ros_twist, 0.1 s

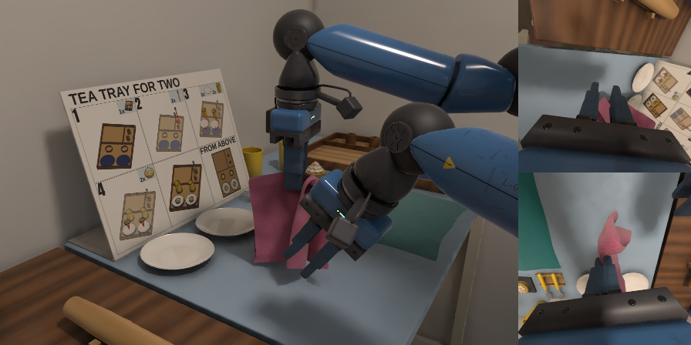R 571 -30 158, 1 -2 -100, -12 99 -2, 3. L 487 102 107, 57 -2 -82, 82 -3 57, 22. Base. Camera 254 577 411, 51 -80 -33, -84 -54 0

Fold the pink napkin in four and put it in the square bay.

right_twist: {linear: {x: 0.034, y: -0.094, z: 0.085}, angular: {x: -0.24, y: -0.07, z: 1.18}}
right_gripper: {position: 0.005}
left_twist: {linear: {x: 0.000, y: 0.000, z: 0.000}, angular: {x: 0.00, y: 0.00, z: 0.00}}
left_gripper: {position: 0.022}
cmd_vel: {linear: {x: 0.000, y: 0.000}, angular: {z: 0.00}}
